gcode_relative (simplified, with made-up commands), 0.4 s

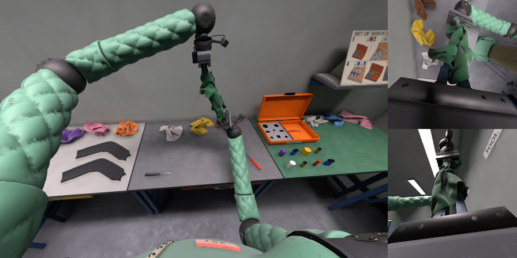R 697 -180 1186, 12 57 81, 98 -21 0, 15. L 707 -105 1333, -2 -9 -100, -100 9 1, 18. Base. Head -5 44. Camera 146 -8 1582, 71 -6 -70, -9 -100 0

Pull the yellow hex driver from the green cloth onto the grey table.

T1 G91 G1 X0.2 Y-0.6 Z0.6 A-0.2 B0.0 C0.0 S9.9
T2 G91 G1 X0.0 Y0.0 Z0.0 A0.0 B0.0 C0.0 S8.7
